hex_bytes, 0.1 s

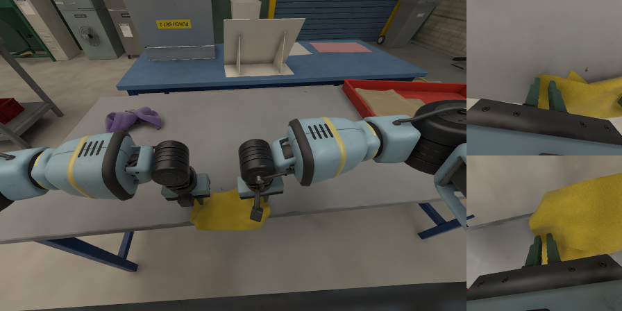R 87 465 242, 19 97 11, -98 20 -6, 11. L -112 467 235, 6 99 11, 100 -7 7, 18. Base. Head -3 48. Camera 482, 0 74 67, 100 0 0

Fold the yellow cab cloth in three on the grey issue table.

800800800800800800ED6800800800800800800DDA800800800800800
